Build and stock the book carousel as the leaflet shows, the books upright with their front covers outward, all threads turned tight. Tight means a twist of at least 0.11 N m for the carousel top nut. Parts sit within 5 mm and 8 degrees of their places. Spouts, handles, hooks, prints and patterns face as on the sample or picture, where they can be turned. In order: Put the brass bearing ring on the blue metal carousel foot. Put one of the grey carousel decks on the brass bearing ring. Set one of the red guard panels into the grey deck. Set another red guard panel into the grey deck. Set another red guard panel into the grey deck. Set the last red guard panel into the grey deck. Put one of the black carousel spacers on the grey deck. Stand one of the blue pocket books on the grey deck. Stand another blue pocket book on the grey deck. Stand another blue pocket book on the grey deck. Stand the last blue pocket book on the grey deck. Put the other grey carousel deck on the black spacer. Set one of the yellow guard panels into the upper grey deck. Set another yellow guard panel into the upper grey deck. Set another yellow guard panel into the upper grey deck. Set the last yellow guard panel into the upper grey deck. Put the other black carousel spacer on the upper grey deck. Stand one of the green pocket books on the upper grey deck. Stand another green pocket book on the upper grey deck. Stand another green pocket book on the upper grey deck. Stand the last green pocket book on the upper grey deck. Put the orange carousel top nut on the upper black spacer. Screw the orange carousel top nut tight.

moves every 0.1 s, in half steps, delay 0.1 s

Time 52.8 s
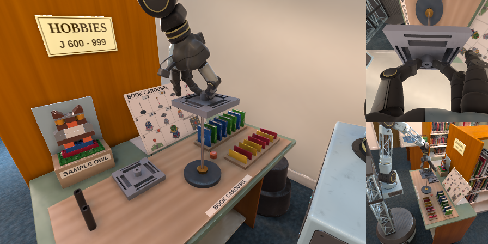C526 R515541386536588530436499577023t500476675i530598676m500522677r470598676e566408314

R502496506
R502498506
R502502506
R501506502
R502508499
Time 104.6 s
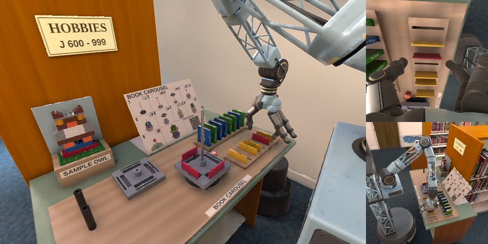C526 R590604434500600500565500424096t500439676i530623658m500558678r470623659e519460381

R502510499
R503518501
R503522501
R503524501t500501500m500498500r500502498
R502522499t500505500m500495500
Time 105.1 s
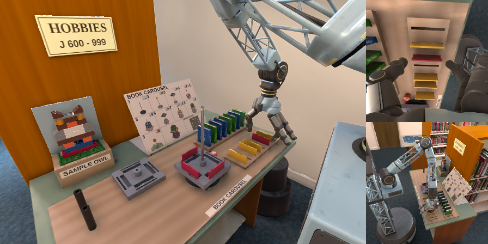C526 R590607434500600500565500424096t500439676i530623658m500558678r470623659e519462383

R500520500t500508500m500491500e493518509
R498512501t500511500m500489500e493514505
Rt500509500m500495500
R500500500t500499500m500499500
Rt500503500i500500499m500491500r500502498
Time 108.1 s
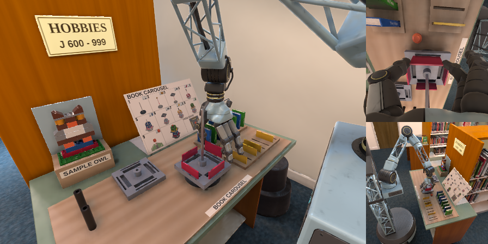C526 R528596399500600500566500425078t500447676i530597675m500548678r470595676e500451316

hold
R500502500
R502506499500498500500
R504508498
R504510498
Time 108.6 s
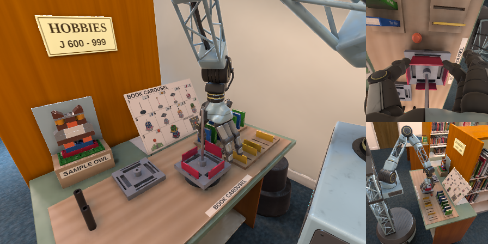C526 R528597399500600500567500426078t500447676i530595677m500548678r470594676e500451316

R504510498
R502510499
R500510500
R500510500
R500510500
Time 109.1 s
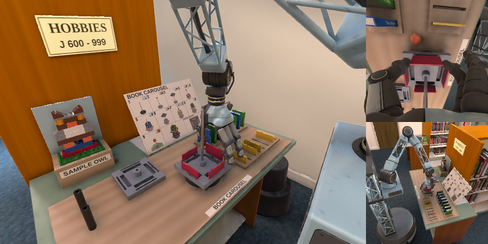C526 R528600399500600500567500426078t500447676i530595677m500548678r470594676e499452318

R500510500
R500498500
hold
hold
hold
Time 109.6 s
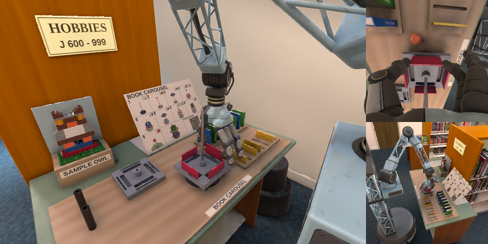C526 R528600399500600500567500426078t500447676i530595677m500548678r470594676e499452318

hold
hold
hold
R500496500
R500492500
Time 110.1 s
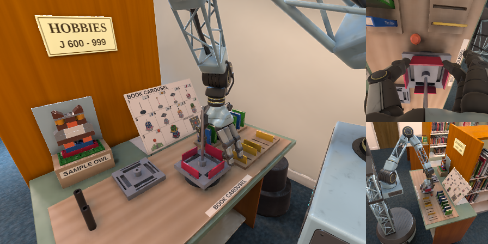C526 R528600399500600500567500426078t500447676i530595677m500548678r470594676e499452318

R500496500498500501500
R500502500
R500506500
R500508500
R500510500
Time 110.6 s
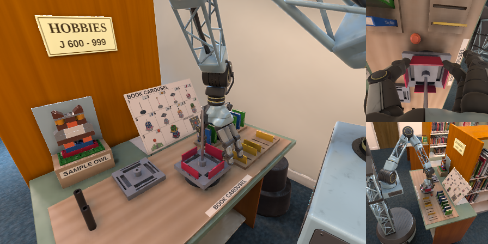C526 R528600399500600499567499426078t500447676i530595677m500548678r470594676e499452319

R501512502
R500498500
hold
hold
hold
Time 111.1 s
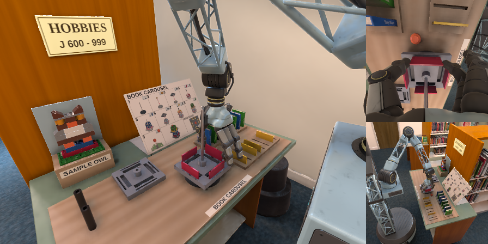C526 R528600399500600499567499426078t500447676i530595677m500548678r470594676e499452319

hold
hold
hold
R500496500
R500492500
R500492500
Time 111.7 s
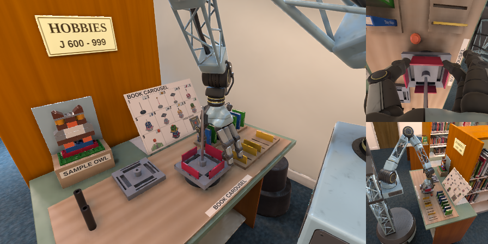C526 R528600399500600499567499426078t500447676i530595677m500548678r470594676e499452319

R498496501500498500500
R498500501
R497504499499498498500
R500508500
R500510500
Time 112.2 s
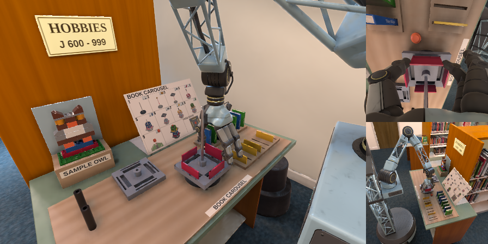C526 R528600399500600499568499427078t500447676i530595677m500548678r470594676e500452318

R500510500
R500510500
R500510500
R500510500
R500510500
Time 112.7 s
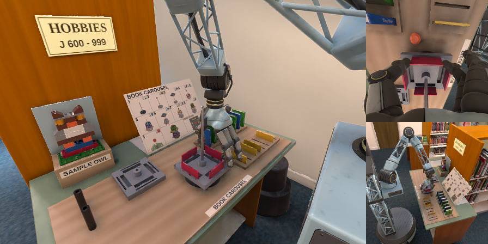C526 R528602399501600499568499427078t500447676i530595677m500548678r470594676e498454320

R500510500
hold
hold
R500500500
hold
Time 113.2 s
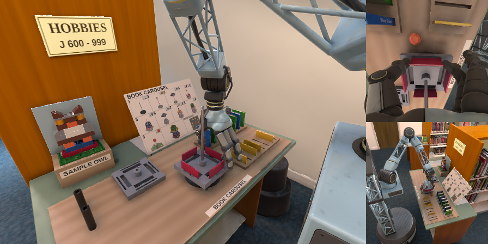C526 R528604399501600499568499427078t500447676i530595677m500548678r470594676e498454321

hold
R500500500
hold
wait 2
R500500500t500509499m500486498
Rt500501500m500499500
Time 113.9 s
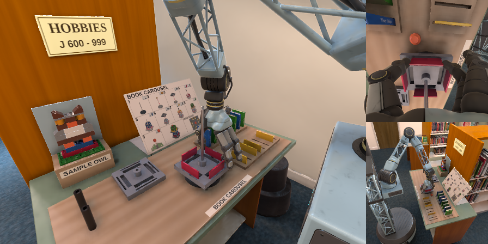C526 R528604399501600499568499427078t500447676i530595677m500548678r470594676e498454321

Rt500499500m500501500
R500500500
Rt500499500
Rt500499500m500501500
Rt500494501i500502499m500504500r500502499
Rt500482501i500516491m500513500r500514493
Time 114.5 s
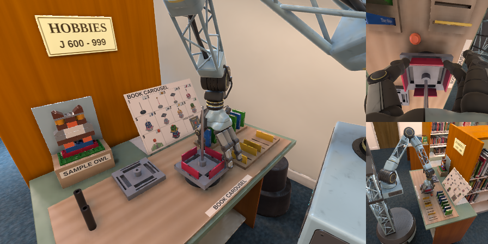C526 R528603399501600499568499427083t500445676i530595677m500551678r470594676e498454320

Rt500479501i500517491m500517500r500517491
Ri500516490r500521488
R500498500t500491499i500515489r500515490
R500480500t500497499i500512490r500513490
R499458503499496503500i500511491m500499500r500508493
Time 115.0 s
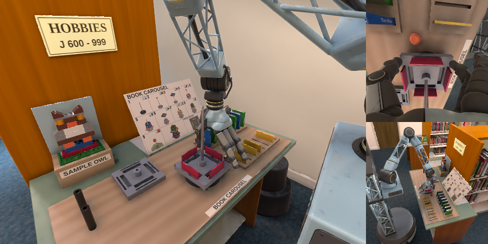C526 R528603399501600499568499427121t500424677i530617663m500568678r470618663e498454320

R480446510494482507500t500504499i500506495m500495500
R457448522487462512500t500507500m500491500
R428464530482442514500t500510500m500489500e519482546
R407484527477430514500t500511500m500489500e502506558
R392496516479428511500t500510500m500489500e489520548
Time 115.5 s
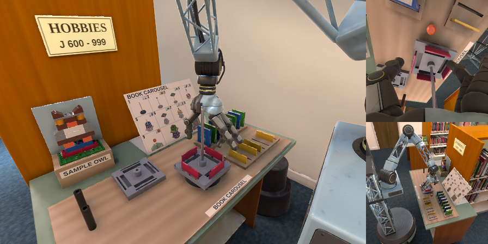C526 R519592402495599491584499446108t500430676i530625657m500561678r470624657e504446324

R388498505482430508500t500508500m500488500e484526530
R388494490485434506500t500507500m500488500e482526509
R389494477488442503500t500508500m500488500
R393494460488454503500t500509500m500488500
R400494446487464501500t500509500m500488500
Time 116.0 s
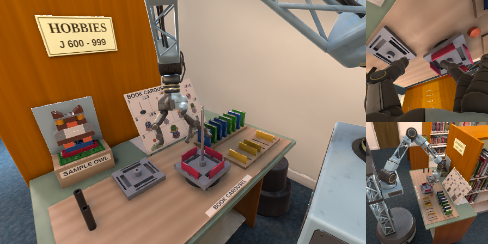C526 R491591402502596473600498504079t500441676i530625657m500543678r470624657e500453329

R409496436489476500500t500509500m500489500e483516470
R415498425489486500500t500510500m500495500e483516464
R420500416489496500500t500511500m500496500e487512462
R426500416491504499500t500512500e492508464
R430500414491512499500t500512500m500499500e496504463
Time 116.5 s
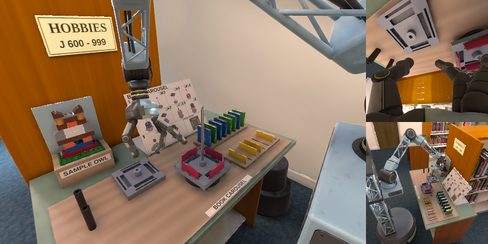C526 R465591382509593465597499523051t500456676i530625657m500530678r470624657e496457321

R430500410491516499500t500502499m500497499e496504463
R430500410491518499500t500505499i500496503m500491498r500497503e497502462
R430498410494520500500t500503500i500500501m500501500r500501500e499500460
R431496412494520500500t500505500m500503501e501500461
R433494411494520500500t500501500m500502501r500501499e501500461
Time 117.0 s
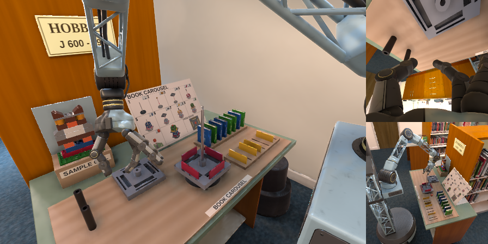C526 R449591361505591458599499510037t500464676i530622659m500525677r470624658e495458311

R434500413494518500500t500503500m500502500e500504463
R437508416494518502500m500501500e497508467
R453522437494514502500r500503498e493516477
R472532464496508502500
R488526487r500502498
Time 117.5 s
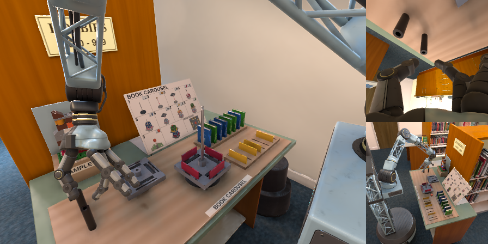C526 R432593338498589454600499494038t500468676i530624657m500529678r470623658e494460301

R497512497
hold
hold
R498512501
R496522502
